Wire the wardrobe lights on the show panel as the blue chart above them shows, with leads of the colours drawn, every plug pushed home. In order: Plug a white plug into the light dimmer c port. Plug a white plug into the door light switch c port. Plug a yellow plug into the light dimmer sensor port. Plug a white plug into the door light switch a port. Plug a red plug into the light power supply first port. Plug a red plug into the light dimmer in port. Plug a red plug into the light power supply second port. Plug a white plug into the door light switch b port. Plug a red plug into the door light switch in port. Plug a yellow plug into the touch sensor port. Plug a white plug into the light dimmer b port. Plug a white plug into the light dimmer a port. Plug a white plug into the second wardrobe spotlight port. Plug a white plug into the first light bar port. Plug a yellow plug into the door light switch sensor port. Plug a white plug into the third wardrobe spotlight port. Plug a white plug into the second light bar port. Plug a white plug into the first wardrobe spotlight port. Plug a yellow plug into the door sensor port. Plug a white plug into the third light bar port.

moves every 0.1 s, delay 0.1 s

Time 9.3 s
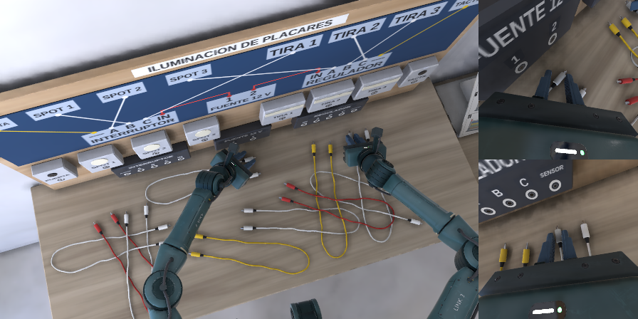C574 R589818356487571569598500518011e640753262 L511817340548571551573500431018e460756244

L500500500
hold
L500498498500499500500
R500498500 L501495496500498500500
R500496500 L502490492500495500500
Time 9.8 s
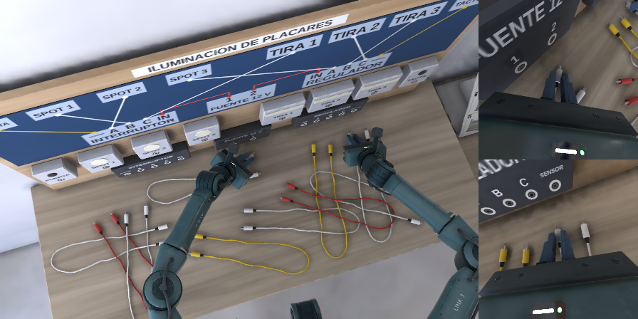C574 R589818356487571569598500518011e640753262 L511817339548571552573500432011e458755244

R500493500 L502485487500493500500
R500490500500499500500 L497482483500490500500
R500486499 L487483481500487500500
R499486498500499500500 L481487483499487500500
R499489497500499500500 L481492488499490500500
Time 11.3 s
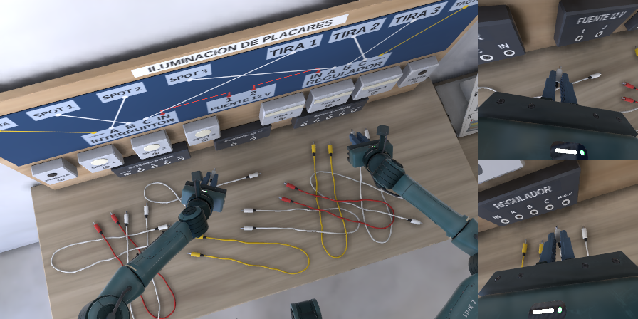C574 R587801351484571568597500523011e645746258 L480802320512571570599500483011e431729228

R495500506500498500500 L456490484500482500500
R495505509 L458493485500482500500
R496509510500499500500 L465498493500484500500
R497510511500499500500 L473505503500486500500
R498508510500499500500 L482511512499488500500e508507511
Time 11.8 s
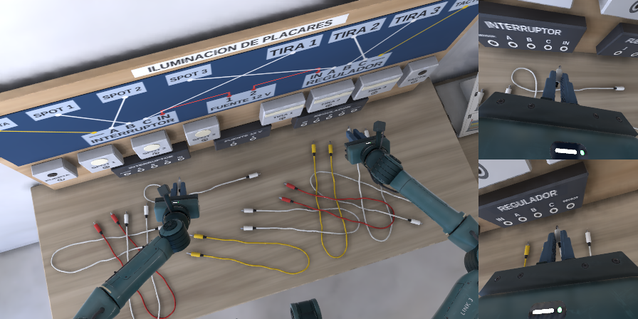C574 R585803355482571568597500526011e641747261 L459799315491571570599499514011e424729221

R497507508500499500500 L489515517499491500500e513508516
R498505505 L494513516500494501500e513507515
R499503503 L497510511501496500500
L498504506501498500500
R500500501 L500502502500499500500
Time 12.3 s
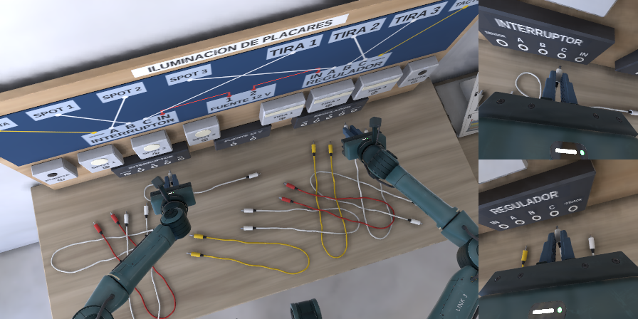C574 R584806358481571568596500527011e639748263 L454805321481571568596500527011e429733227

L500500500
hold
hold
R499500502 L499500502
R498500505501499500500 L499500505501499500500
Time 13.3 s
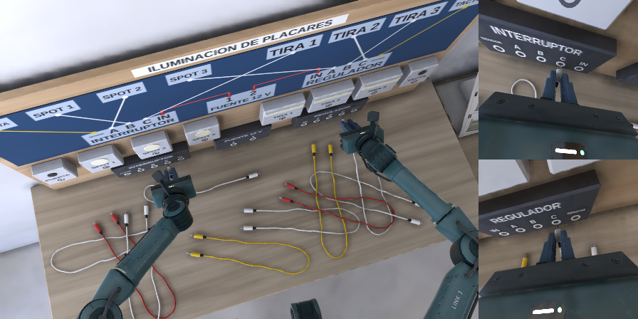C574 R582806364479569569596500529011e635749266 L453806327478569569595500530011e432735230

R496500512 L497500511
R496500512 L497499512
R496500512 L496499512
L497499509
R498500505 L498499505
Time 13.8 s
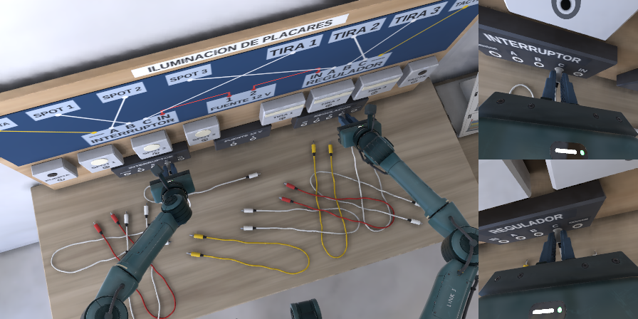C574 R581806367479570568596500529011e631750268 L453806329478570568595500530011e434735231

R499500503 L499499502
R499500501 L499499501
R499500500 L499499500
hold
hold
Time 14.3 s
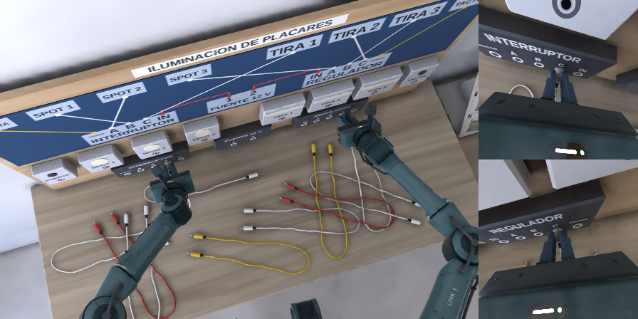C574 R581806367479570569596500529011e632750268 L453806329478569569595500530011e433735231

R499500501501500500515 L499499501500499500515
R499500501501500500513 L499499501500499500513
hold
hold
R500500499 L501500499
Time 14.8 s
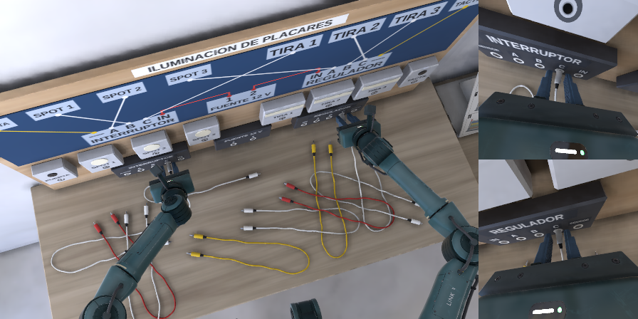C574 R581806368479569569596500529024e632750268 L452805329478569568595500531024e433735231

R501497496 L502497496e499494498
R503493493 L502493492
R505486488500502500500 L503485486
R504482482499503500520 L503482480500501500520
R498482478499504500500e513488492 L498482475500503500500
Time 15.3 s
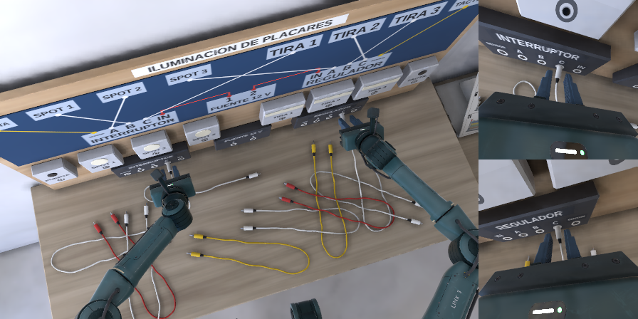C574 R582801363481569570596500527029e637748265 L454800324478569569595500530024e430731227

R491486477499505500500 L490487471500504500500
R478493478500508500500 L478495468499507500500e472491465
R467500478500510500500 L468502466499510500500e467501457
R461507479499510500500 L463507466499511500500e466511451
R462511481499510500500 L465512468498511499500e471516452
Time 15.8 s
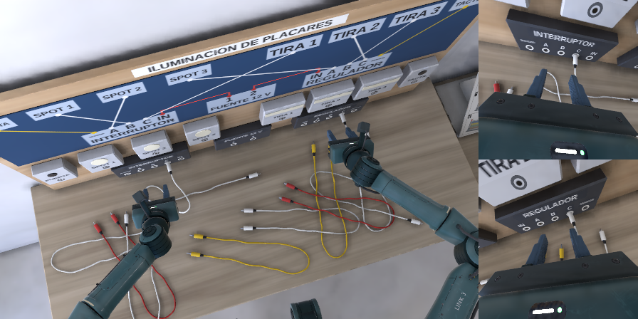C574 R570798351491570571599500513044e634746267 L442798307488570571599500517044e415730208

R471515486499509500500 L474515476499509500500e481517465
R482519491499507500500 L482518484499506500500
R492518496500505500500 L492518492
R498514499500503500500 L497514497
R500507500 L499508500
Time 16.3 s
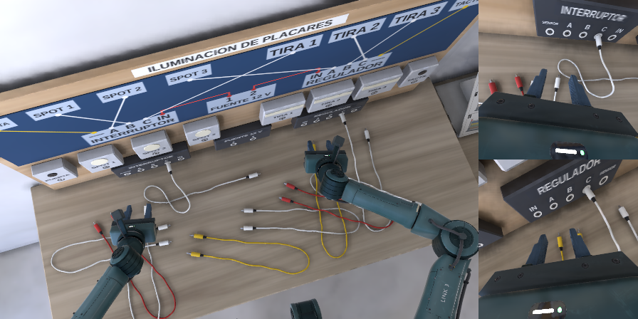C574 R561806347499570571600500502044e625750271 L433806300495571570600500508044e409736198

L500503500
hold
R500500500
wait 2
R499504500500500500480 L501504500500500500480
R499509500 L502508500
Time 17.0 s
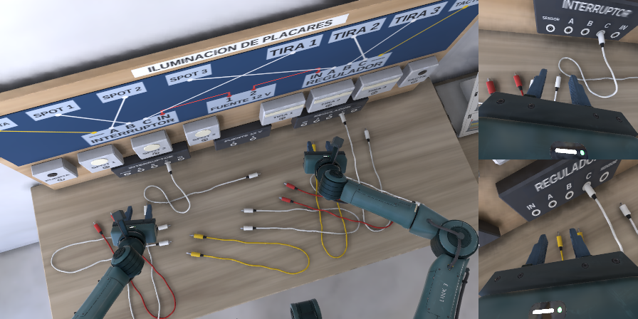C574 R561807347499571571600500502041e625750271 L434807299494571570600500508043e409737198

R498517500500501500500 L504515500
R497522501 L505519501501501500500
R497522501 L504520500
R499518500 L502517500
R500511500 L501511500
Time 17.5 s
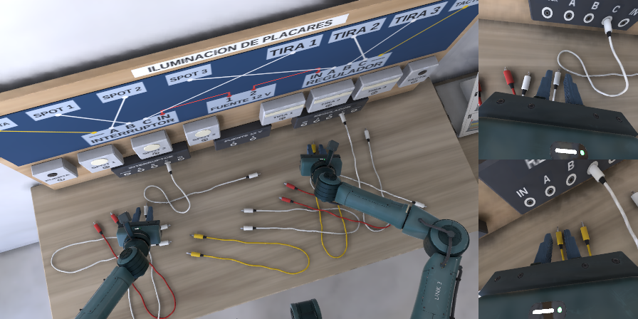C574 R560817347500571571600500501024e622755272 L435816299495570571600500507024e410742200

R500507500 L500507500
R500503500
hold
hold
R500500500500500500476 L500500500500500500476
hold
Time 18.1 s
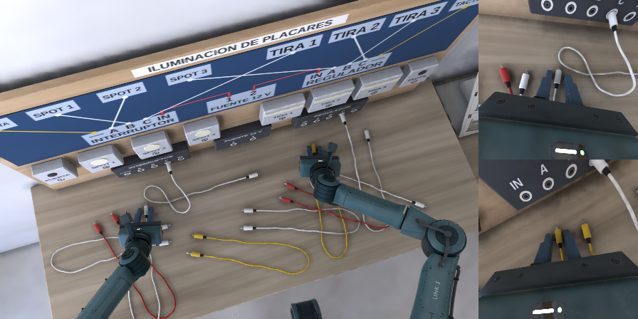C574 R560819347499570571600500501024e622756272 L435817299495570571600500507024e410743201

hold
hold
hold
hold
hold
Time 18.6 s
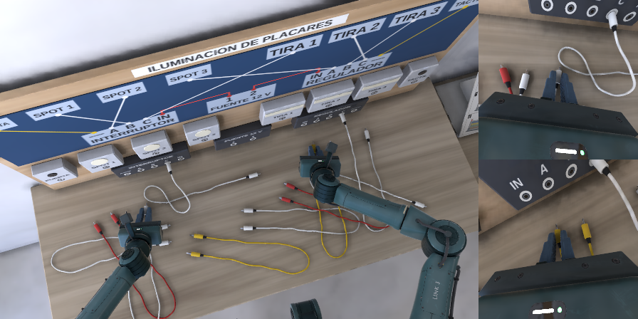C574 R560819347499570571600500501011e622756272 L435817300495570571600500507011e410743201

R500496500 L500498500500499500500
R501490500500499500500 L500495500
R504481500500497500500e503496500 L500489500500498500500e500492501
R509476501500496500500e515487495 L501484501500497500500
R521476503500494500500 L502478505500496500500
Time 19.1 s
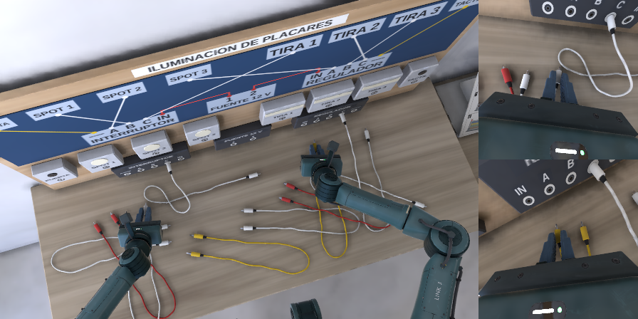C574 R561813347498571571600500503011e625753271 L435814299494570571600500509011e410741201

R533479506500493500500 L503475508500495500500
R544481507499493500500 L504471513500494500500e506484511
R548483508499493500500 L505474516500494501500
R549484509500493500500e531489477 L503481519500494501500
R547486510500493500500e525489480 L501490520500495500500
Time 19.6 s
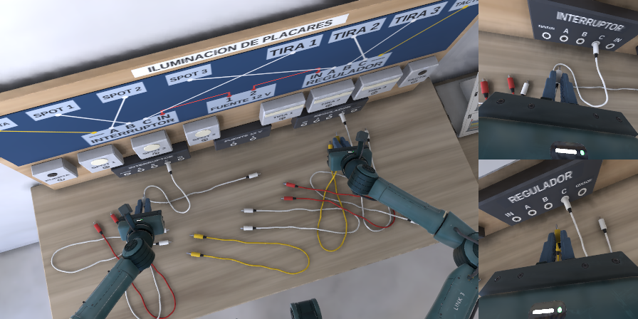C574 R581803350489571570599500515011e642747261 L437802306486570570598500519011e413735206

R537493512500494500500 L498500519500496500500
R523502516500494500500 L496508518500496500500
R509509519500495500500 L496510516500496500500
R500514520500496500500 L496510513
R496513517 L497508509501498500500
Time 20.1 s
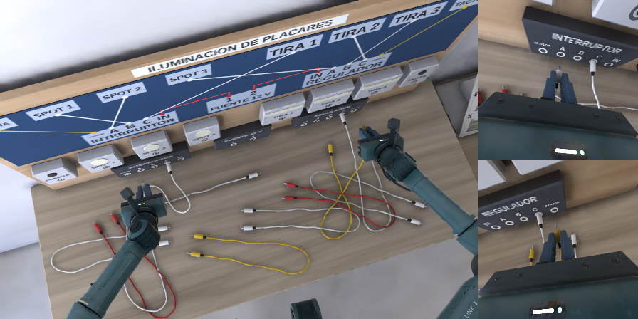C574 R594803358482571568597500525011e643747260 L436803315481571568597500526011e417737214

R496509511 L498505506
R498505505 L499502503
R499501502500499500500
hold
hold
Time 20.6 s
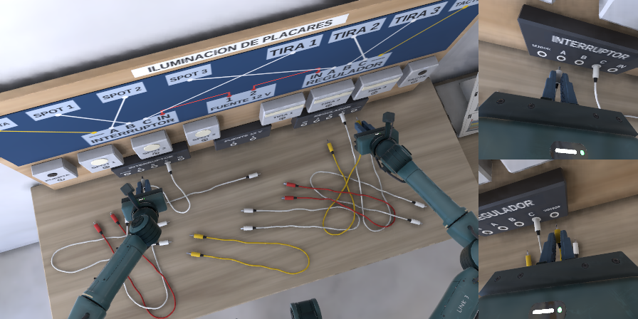C574 R593806362481571568596500527011e640748262 L435805317480570569596500527011e418738216

hold
hold
hold
R500500502 L500500502499500500500
R499500505499499499500 L499500505
R497501508498498499500 L498500508
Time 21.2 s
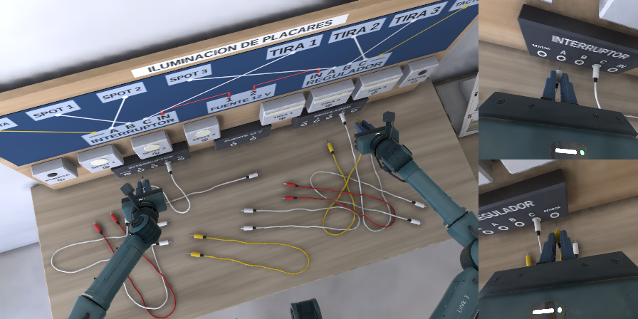C574 R593806363481571568596500527011e640748263 L435805318480571568596500527011e419738216

R496500510 L498501509
R497500511499499500500 L497500510
R497500511 L497500511
R496500512 L497500511e506498507
R495500512 L497500511
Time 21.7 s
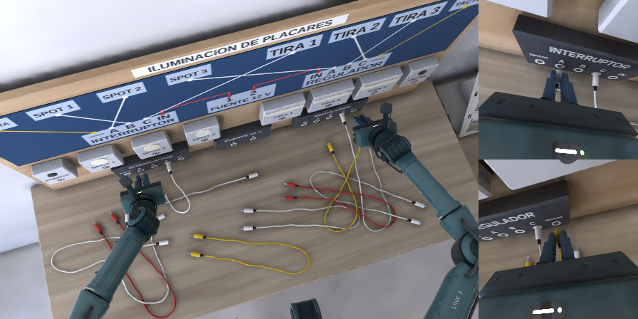C574 R591806368480573566596500529011e634748267 L434805322480571568596501528011e421738220

R496500512 L497500512
R496500512 L497500511
R497500509 L499500507
R498500505 L499500505
R499500502 L500500502
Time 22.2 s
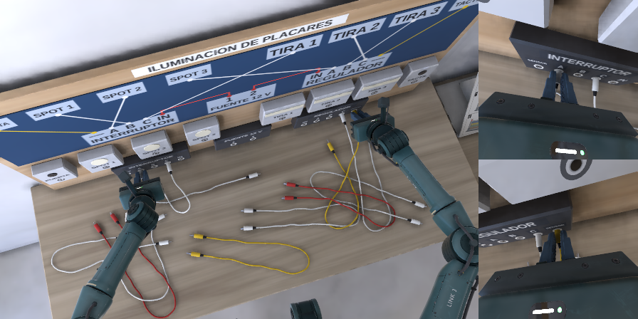C574 R591806371480573565596500529011e631749268 L433805324480572567596501528011e423738221

R500500500 L500500501
L500500500
R500500500
L500500501
hold
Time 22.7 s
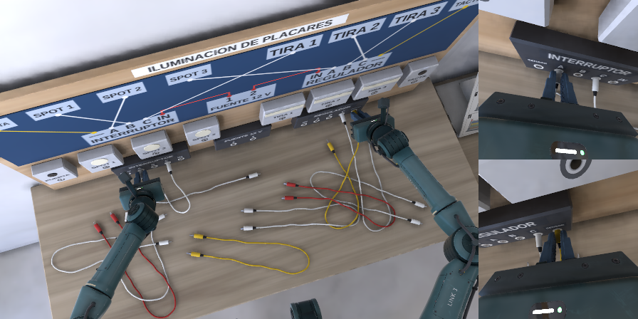C574 R591806371480573566596500529011e632749268 L433806324480571568596500528011e422738221

R500500500500500500514 L500500501500500500515
R500499500500500500513 L500500501500500500514
hold
hold
R500500499 L500500499
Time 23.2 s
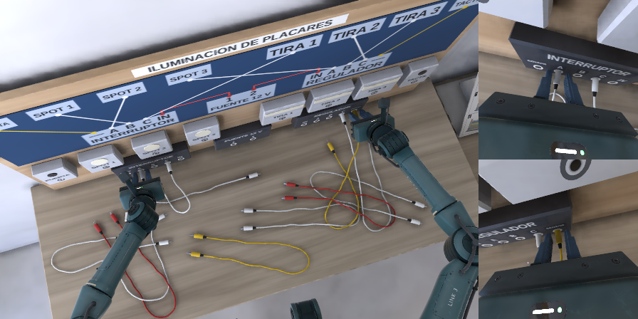C574 R591806371480572566596500529024e632749268 L433805324480571568596500527025e422738221

R501498497500499500500 L501498497
R502494493500498500500 L501495495
R504486487500497500500 L502490490500499500500
R504481480500496500520 L504485486500498500500
R499481475500494500500 L502483482500497500500
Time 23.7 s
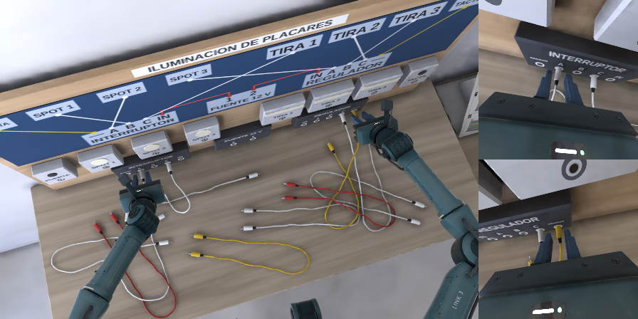C574 R592801365477572565594500533025e638746264 L434802320479571568596500529025e420736218

R489485472500491500500 L499484479500497500520
R476492470500488500500e513493489 L490488476500496500500e488491480
R466498468501486500500 L482493475500494499500e487493477
R459502466501484500500 L473498473500492500500e486499475
R457504465500484500500 L467502472500492500500e486502473
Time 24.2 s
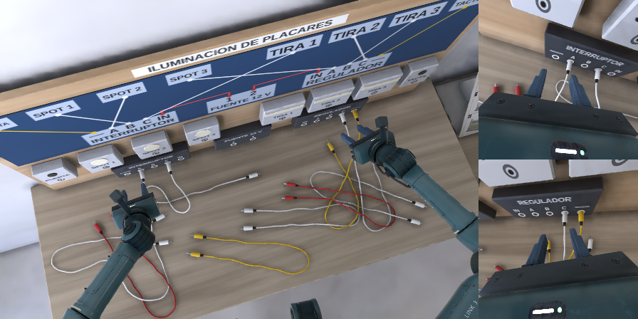C574 R579797349464572560585499553044e645744258 L427796308473571566593500538045e413733207

R456504465500484500500 L464504471500492500500e487502472
R455504465500483500500 L463504471500491500500
R456503465500483500500 L464504471499491500500
R457504466500483501500 L465504472499492500500
R458505466500484501500 L467506474500492500500
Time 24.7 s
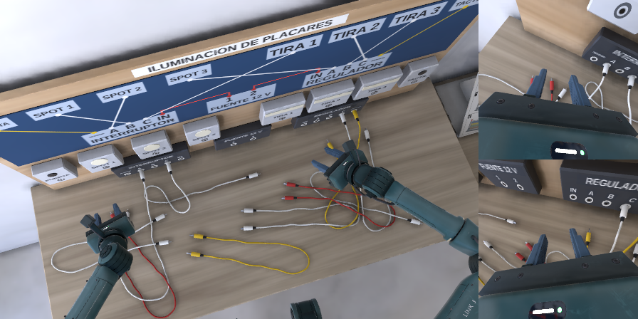C574 R556799331448571547566499575044e643745260 L409798293464571560586500551045e407735192

R461507468500484500500e489501509 L472510478500492500500
R470512476500486500500 L481514485500493500500
R479517484500488501500 L489517491500495500500
R490518492500492501500 L495515496500497500500
R496514497500495500500 L498511499500498500500
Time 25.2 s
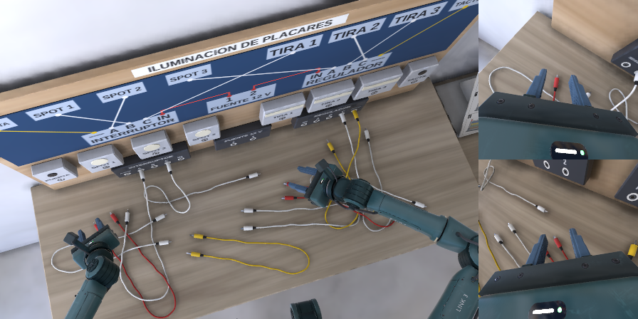C574 R542805320438571534547500588044e639748263 L400805286458571556580500560045e406738187

R500508500
R501503500500499500500 L501502500
hold
hold
R500500500
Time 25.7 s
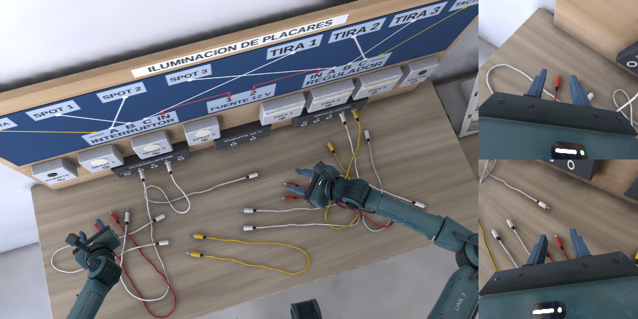C574 R542807320437571532545499589044e638749264 L400806286457571556580500561045e406739188

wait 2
R500504499499500500485 L500504501500499500480
R499509499 L501509502
R499515498 L503516502
R499519498 L503521502e502505509
R499519498 L502521502e502504509
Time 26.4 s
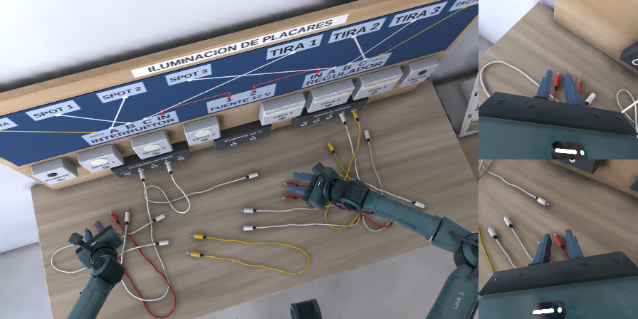C574 R542813319437571532545500589029e637751264 L401812286457571556579500561025e406741191

R499515499 L501517502e502504508
R500511499 L501512500
R501507500 L501507500
L500503500
hold
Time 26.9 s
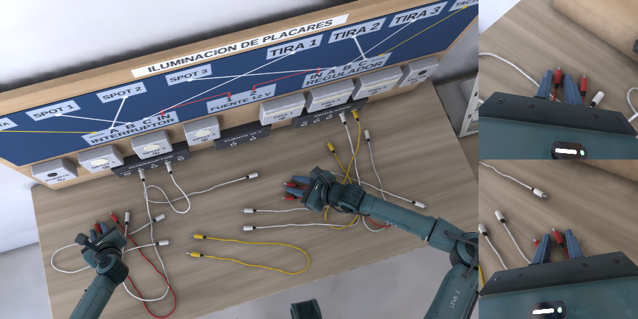C574 R542818319437571532545500589029e637753264 L401818287457571556579500561025e407742193

hold
R500500500500500500471 L500500500500500500476
hold
hold
hold
hold
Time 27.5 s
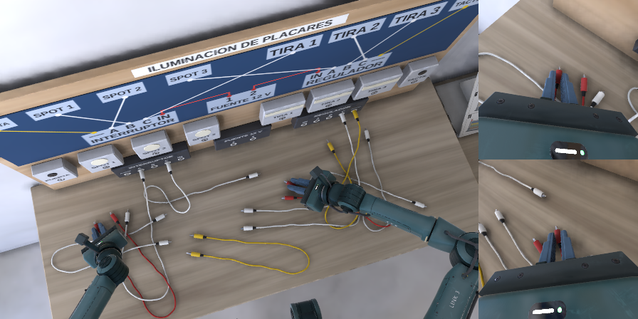C574 R542818319437571532545500589011e637753264 L401818287457571556579500561011e407742193

hold
L500499500
R500498500 L500495500
R500496500500501500500 L500488500
R500492501500502500500 L500477500
R500490501500504500500 L500468500
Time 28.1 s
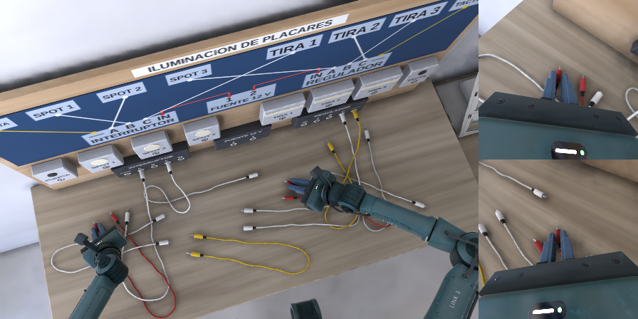C574 R542817319437571532546500589010e637752264 L401815287457571556579500561011e406741191

R501487502500505500500 L503466501
R502485503500507500500 L508467503e500487497
R504485506500508500500 L520475508500502500500e503489508
R505487508500509500500 L533484513500504500500e505489515
R507489511500510500500 L544493518500505500500
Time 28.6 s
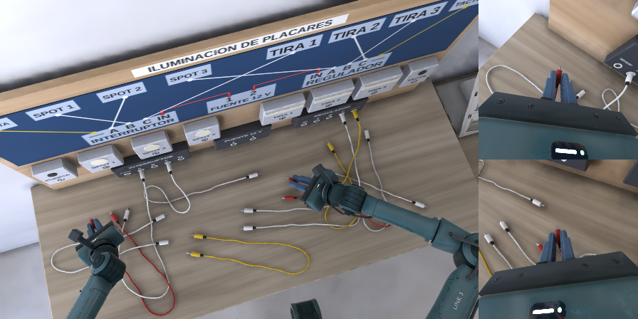C574 R543810321442571539556500583010e638750263 L407799289458571557580500560011e407735192

R508490513500511500500 L550497521500505500500
R509491515500511501500 L553500521500505500500
R510493515500511500500 L553500521500506500500e516497535
R510493515501511500500 L553500521500506500500e519496536
R509492515501511500500 L553500521500506500500e522498537
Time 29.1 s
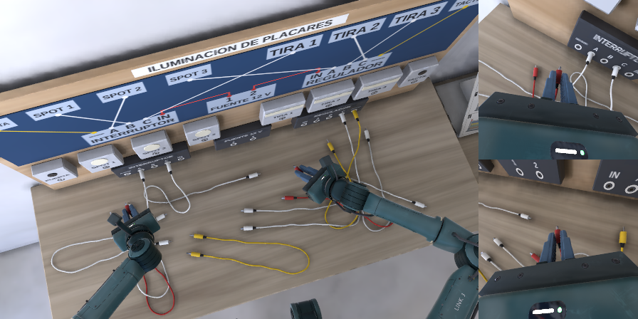C574 R547806328450571549571500571010e638750263 L433798299463571560586500552011e415733209

R510493515500512500500 L554500521500506500500e524500536
R510492515500512500500 L554500521500506500500e526498534
R509492515500511500500e495496504 L553499521500506499500
R509492515500511500500 L552499521500505500500
R509493515500511500500 L553499521500506500500
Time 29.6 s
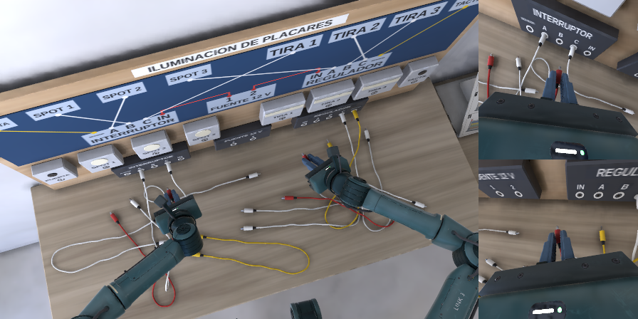C574 R552801336461571559584500555010e636748265 L461798310470571564590500543011e429733227

R509495515500511500500 L553500521500506500500
R507497515500510500500 L552499521500506500500e537503527
R504500514500509500500 L553499521500506500500e538502524
R502504515500508500500 L552500520501506499500e539503522
R499507515500507500500 L550501521501505499500e539506519
